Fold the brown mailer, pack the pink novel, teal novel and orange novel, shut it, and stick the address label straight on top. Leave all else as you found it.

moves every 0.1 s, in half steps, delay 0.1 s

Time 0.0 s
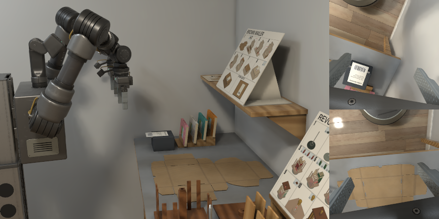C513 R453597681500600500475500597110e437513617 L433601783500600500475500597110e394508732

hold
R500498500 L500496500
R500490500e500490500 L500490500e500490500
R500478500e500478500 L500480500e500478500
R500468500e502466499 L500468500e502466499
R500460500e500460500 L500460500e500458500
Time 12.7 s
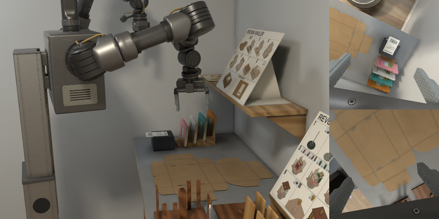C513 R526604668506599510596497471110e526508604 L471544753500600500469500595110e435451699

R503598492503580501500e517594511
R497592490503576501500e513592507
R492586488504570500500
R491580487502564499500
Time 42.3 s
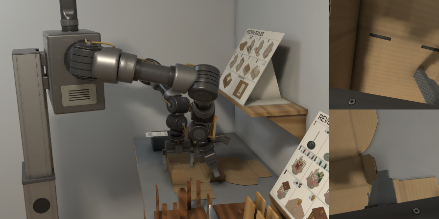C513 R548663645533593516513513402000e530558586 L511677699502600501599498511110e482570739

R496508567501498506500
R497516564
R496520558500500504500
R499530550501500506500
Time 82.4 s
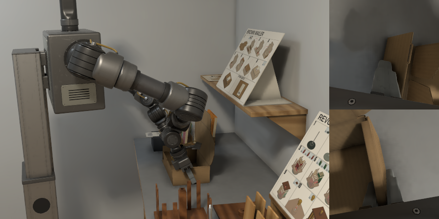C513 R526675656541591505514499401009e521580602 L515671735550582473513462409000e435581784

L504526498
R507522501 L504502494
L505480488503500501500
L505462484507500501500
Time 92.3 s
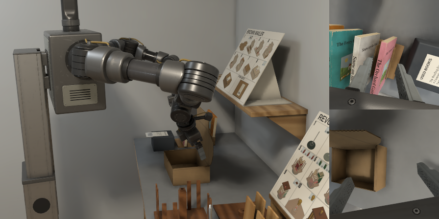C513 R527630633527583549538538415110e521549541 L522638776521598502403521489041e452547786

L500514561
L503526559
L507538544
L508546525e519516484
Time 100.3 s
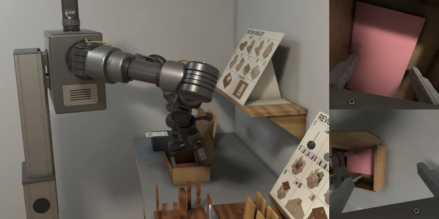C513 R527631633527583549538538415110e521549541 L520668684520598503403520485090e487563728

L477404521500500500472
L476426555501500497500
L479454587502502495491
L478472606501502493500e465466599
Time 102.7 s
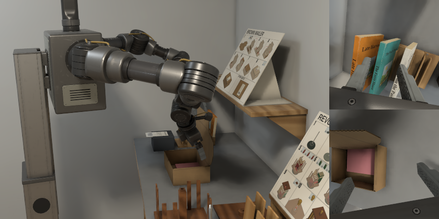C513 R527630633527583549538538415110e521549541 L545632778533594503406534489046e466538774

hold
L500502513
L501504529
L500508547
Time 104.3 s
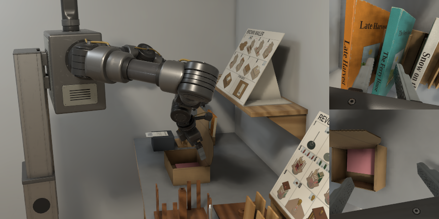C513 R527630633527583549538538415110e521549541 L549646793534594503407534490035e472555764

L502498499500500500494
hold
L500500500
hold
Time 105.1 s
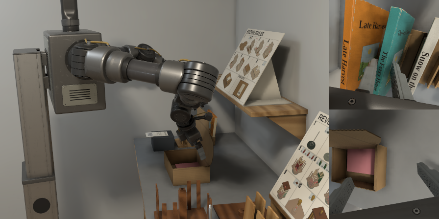C513 R526630633527583549538538415110e521549541 L549646793533594503406533489023e473555764

L505498502
L507494501
L509486500
L512474501
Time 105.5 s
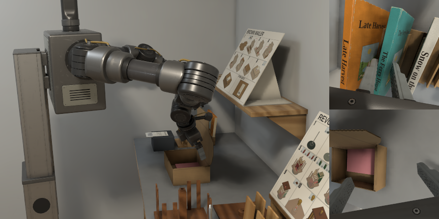C513 R527630633527583549538538415110e521549541 L549646793532595503406532489023e473555763

L512466501
L512464501
L503466496501500493500
L487464488502500490500
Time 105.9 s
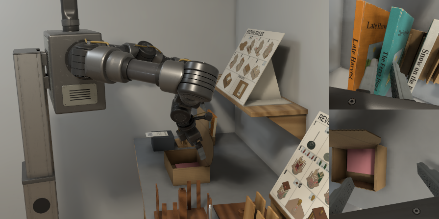C513 R526630633527583549538538415110e521549541 L549641793532595503406532489023e473551764

L473460473502502486500
L464452456501502479500
L460444440500500478500
L452442428500500478500
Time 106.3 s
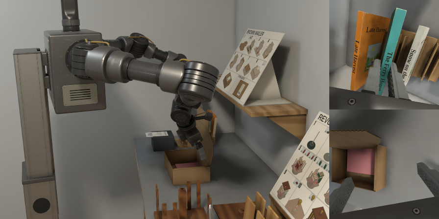C513 R527630633527583549538538415110e521549541 L545633788539592505408539491012e462540778

L447442422501500479500
L438448419500500482500
L427460423500500487500
L411480435499498494500
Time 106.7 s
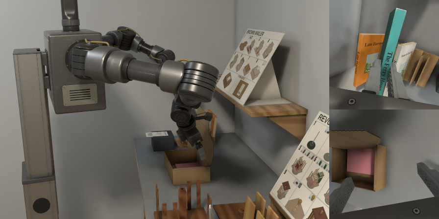C513 R527630633527583549538538415110e521549540 L535622773552585506415552491013e447533789

L405496441499496498500
L411504435500494500500
L430508419
L453512403e553498473
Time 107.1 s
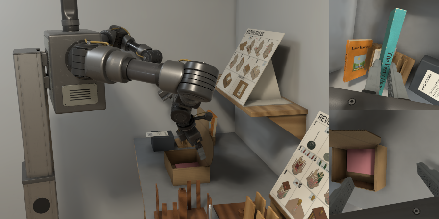C513 R526630633527583549538538415110e521549541 L517620760554584508417555488013e439532793

L477516393e583494451
L493518389
L504520385
L510520387
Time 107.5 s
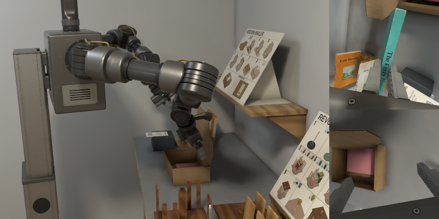C513 R527630633527583549538538415110e521549541 L510623737554584508417554488013e459532780

L512518388
L513518390e599506382
L515518389e587506375
L516518391e575510374
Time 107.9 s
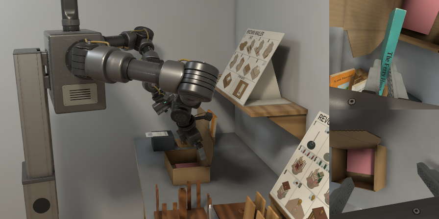C513 R527630633527583549538538415110e521549541 L513627717554584508417554488013e475534764

L516518391
L516520391
L513520403
L511516425
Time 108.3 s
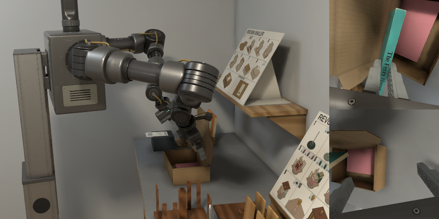C513 R527630633527583549538538415110e521549541 L517632692553584508417554488013e489538734

L507510452
L503504479
hold
hold
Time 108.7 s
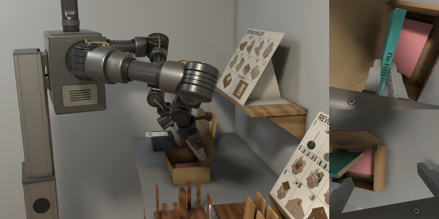C513 R527630633527583549538538415110e521549541 L518634683554584508417554488013e491540727

hold
L504518500
L510542502
L518572504
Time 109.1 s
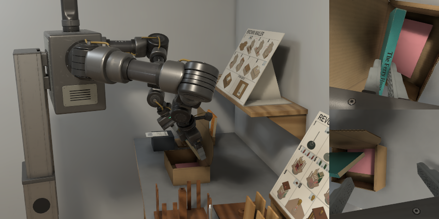C513 R527630633527583549538538415110e521549541 L518635683554584508417554488013e491541727

L525586505
L520572503
L513542503
L504520500
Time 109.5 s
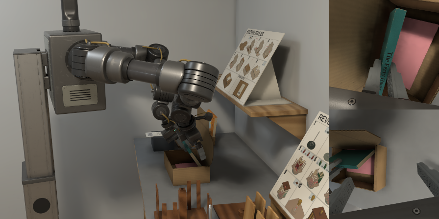C513 R527630633527583549538538415110e521549541 L523650684553584508417554488013e489553728

L502512499500500500513
L504504500498500501500
L505502502498500505526
L499508503497500513500
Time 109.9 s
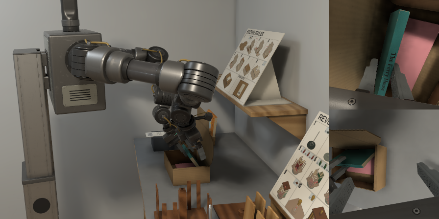C513 R526630633527583549538538415110e521549541 L524653684553584508416554488032e489555729

L491514500497500520518
L486520498496500522500
L487524497497500524518
L491530500497500524500
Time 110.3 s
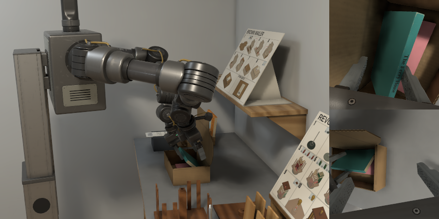C513 R527630633527583549538538415110e521549541 L522656684543590506411543487058e489556730

L496536500497500524517
L500540500496500522500
L502540499497500520500
L500538500498500514500
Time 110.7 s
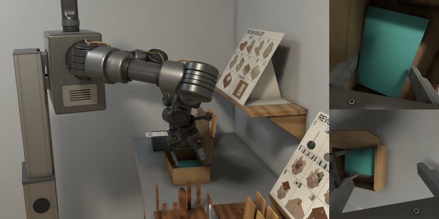C513 R527630633527583549538538415110e521549541 L521663684527596504405528486088e488559729

L497534499500500509500
L496520500
L493518499500500500503
L490506498499500498503
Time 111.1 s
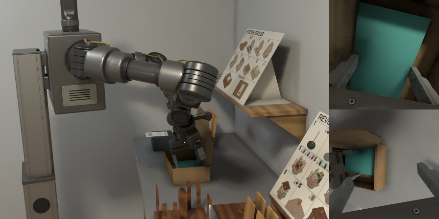C513 R526630633527583549538538415110e521549541 L521668684520598503403520486086e488562726

L488490499
L488460499e505464511
L487426500501500497481
L481404507
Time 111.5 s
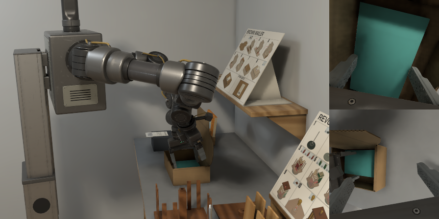C513 R527631633527583549538538415110e521549541 L520665684520598502403520486089e488560728

L475406522501500497489
L475434557502500490500
L478464592503502483495
L479482612503502480500
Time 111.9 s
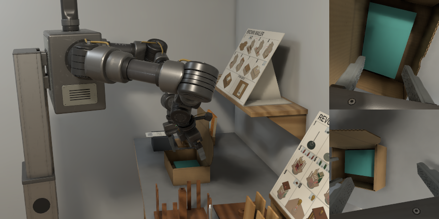C513 R527630633527583549538538416110e521549541 L515647688523597503404524486065e488546736

L479484616503502479496
L482484615502502481500
L490482613502502486500
L505478612502500490500
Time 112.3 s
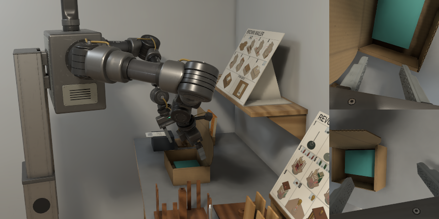C513 R527630633527583549538538415110e521549541 L511644711537593504408537488056e478543759

L515474613502500495500e427474586
L522474610e435468571
L529474609
L541476603501500497500
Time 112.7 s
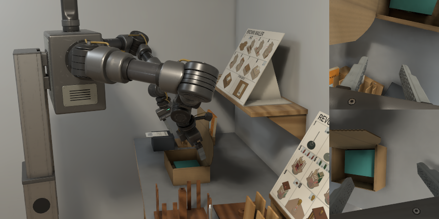C513 R527630633527583549538538415110e521549541 L514638737541591505410541489056e460537780

L556480597500500496500
L573484586501500493500
L586486580502500490500
L590490575502502490500
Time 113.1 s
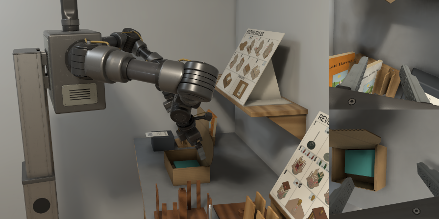C513 R526630633527583549538538415110e521549541 L524635754544590505411544489056e455536784

L592490574501502488500
L589490573501500488500
L587488570501500488500
L572490558502500490500
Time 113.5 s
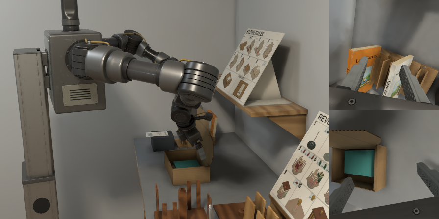C513 R527630633527583549538538415110e521549541 L542633769550587505414550490056e458539782

L555494542
L529496521
L510498506501500497500
hold
